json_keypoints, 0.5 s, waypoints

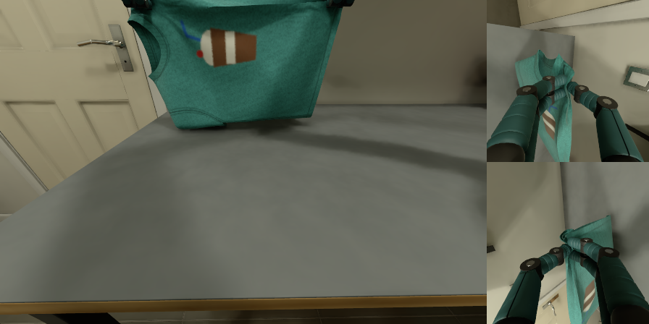R 623 -181 273, 74 1 -68, -68 0 -74, 0, tips 0 -3 144, 12 8 146, -12 8 146. L 612 195 269, 73 1 -69, 69 1 73, 0, tips 0 7 146, 12 -9 147, -12 -10 147. Base. Head 0 32. Camera 189 0 161, 85 0 -52, 0 -100 0
{"right": {"points": [534.2, -182.6, 353.9, 629.3, -181.1, 280.1, 615.8, -181.1, 265.3], "thumb": [0.0, -3.0, 144.4], "index": [11.5, 7.8, 145.7], "middle": [-11.5, 8.0, 146.0]}, "left": {"points": [525.2, 193.8, 351.5, 619.1, 195.0, 276.2, 605.4, 194.8, 261.7], "thumb": [0.0, 7.1, 145.7], "index": [11.5, -8.8, 146.7], "middle": [-11.5, -9.7, 146.5]}, "base": [0.0, 0.0, 0.000], "head": [0.001, 0.550]}

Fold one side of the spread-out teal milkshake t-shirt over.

{"right": {"points": [501.3, -182.8, 316.4, 587.2, -181.6, 232.0, 572.0, -181.7, 218.9], "thumb": [0.0, 21.6, 128.9], "index": [11.5, -10.9, 136.3], "middle": [-11.5, -12.3, 135.9]}, "left": {"points": [493.2, 192.9, 313.6, 578.4, 194.7, 228.5, 563.2, 194.4, 215.6], "thumb": [0.0, -20.5, 128.7], "index": [11.5, 13.7, 135.2], "middle": [-11.5, 11.9, 135.8]}, "base": [0.1, -0.1, 0.000], "head": [-0.002, 0.548]}
